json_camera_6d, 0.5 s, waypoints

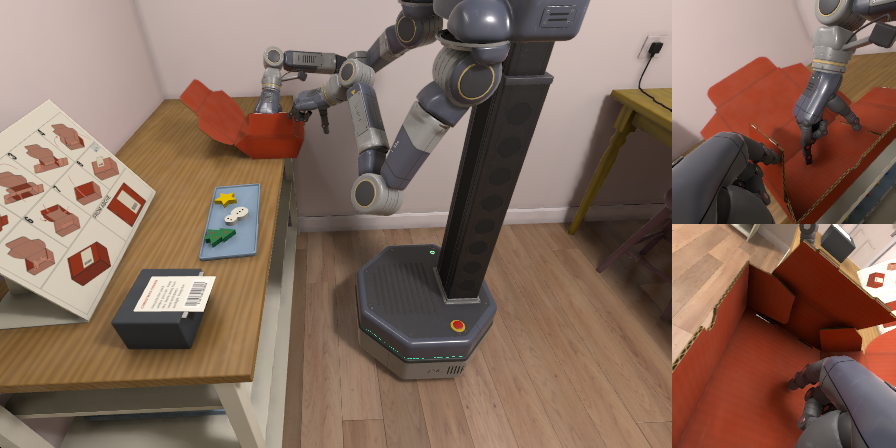R -206 -302 1235, 1 78 62, -16 62 -77, 72, tips 15 -13 122, 15 104 124, 6 44 75, -10 40 66, -21 39 60. L -83 -296 1070, -16 56 81, 92 38 -7, 72, tips 15 12 123, 16 -106 124, 6 -43 75, -10 -40 66, -21 -39 60. Base. Camera 1310, -2 -78 -63
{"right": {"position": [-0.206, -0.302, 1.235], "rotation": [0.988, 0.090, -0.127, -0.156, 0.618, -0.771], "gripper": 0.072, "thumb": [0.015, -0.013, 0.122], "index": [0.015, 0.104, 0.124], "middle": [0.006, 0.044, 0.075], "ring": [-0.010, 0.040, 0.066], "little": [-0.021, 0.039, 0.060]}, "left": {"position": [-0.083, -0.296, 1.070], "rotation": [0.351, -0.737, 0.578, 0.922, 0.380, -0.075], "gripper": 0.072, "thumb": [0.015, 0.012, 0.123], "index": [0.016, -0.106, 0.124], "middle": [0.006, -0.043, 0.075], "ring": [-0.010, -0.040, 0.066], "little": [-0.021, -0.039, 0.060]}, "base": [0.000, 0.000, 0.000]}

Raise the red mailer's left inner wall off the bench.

{"right": {"position": [-0.204, -0.299, 1.240], "rotation": [0.988, 0.081, -0.129, -0.151, 0.625, -0.766], "gripper": 0.057, "thumb": [0.014, -0.008, 0.123], "index": [0.017, 0.091, 0.127], "middle": [0.006, 0.044, 0.075], "ring": [-0.010, 0.040, 0.066], "little": [-0.021, 0.039, 0.060]}, "left": {"position": [-0.086, -0.276, 1.017], "rotation": [0.422, -0.730, 0.537, 0.906, 0.348, -0.240], "gripper": 0.069, "thumb": [0.015, 0.012, 0.123], "index": [0.017, -0.105, 0.124], "middle": [0.006, -0.044, 0.075], "ring": [-0.010, -0.040, 0.066], "little": [-0.021, -0.039, 0.060]}, "base": [0.000, 0.000, 0.000]}
